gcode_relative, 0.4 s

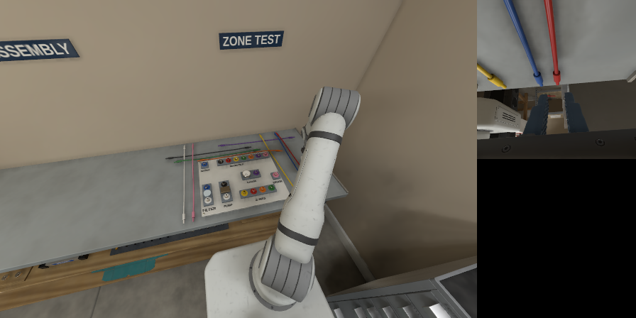R 368 -339 60, -71 -1 -71, 0 -100 0, 21. Base. Head -13 46. Camera 3 132 675, 68 -16 -72, -22 -97 0

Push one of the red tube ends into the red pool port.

G91 G1 X-5.4 Y-1.3 Z-8.4 A0.0 B0.0 C-0.5 S21.1
